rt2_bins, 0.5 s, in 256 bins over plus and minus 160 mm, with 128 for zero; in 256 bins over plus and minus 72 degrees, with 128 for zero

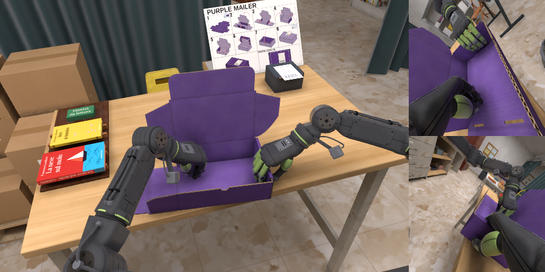R 467 36 825, -4 19 -98, -2 98 19, 3, tips 16 47 121, 21 66 125, 5 65 124, -12 63 121, -28 72 109. L 550 239 818, 20 7 -98, -21 98 2, 0, tips 13 -47 123, 22 -51 124, 1 -55 125, -13 -50 120, -27 -49 109. Base. Camera -41 283 1461, 76 -11 -64, -20 -98 -6

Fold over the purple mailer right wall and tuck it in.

0 126 124 128 128 127 122 255 128 128 128 128 128 128 128 127 127 128 128 128 128 127 128 134 120 128 128 129 123 255 128 127 127 128 129 128 128 127 128 128 127 129 128 128 128 132 111 133
